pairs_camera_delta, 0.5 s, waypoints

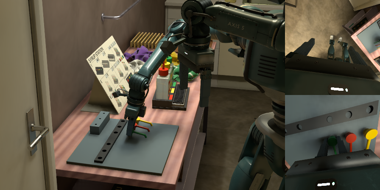R -48 141 1843, -16 89 42, 22 -38 90, 29. L 128 -5 1166, 0 92 39, -33 -37 87, 110. Base. Camera 884, 0 -92 -39

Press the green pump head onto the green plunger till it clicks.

R: position x=+10 y=-55 z=+3 rotation rx=+0.0 ry=+0.2 rz=-0.5 grip=-10 | base forward=+0 left=+0 turn_left=+0.0
